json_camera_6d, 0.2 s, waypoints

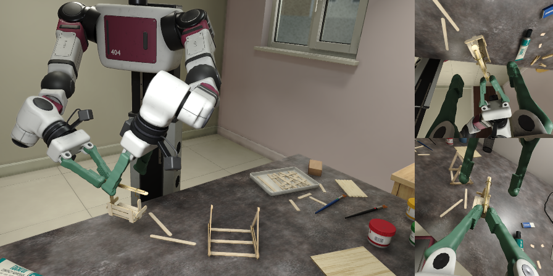R -228 87 700, 73 67 -12, -42 31 -86, 8. L -168 80 668, -45 75 48, -41 30 -86, 88. Camera 503, 6 -93 -35
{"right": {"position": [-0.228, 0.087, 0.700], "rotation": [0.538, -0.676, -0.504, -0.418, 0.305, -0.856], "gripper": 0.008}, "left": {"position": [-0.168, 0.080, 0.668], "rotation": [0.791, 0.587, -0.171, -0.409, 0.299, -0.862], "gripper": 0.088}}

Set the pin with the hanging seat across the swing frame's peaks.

{"right": {"position": [-0.228, 0.086, 0.700], "rotation": [0.547, -0.677, -0.493, -0.410, 0.297, -0.862], "gripper": 0.000}, "left": {"position": [-0.169, 0.092, 0.674], "rotation": [0.790, 0.587, -0.176, -0.413, 0.298, -0.861], "gripper": 0.048}}
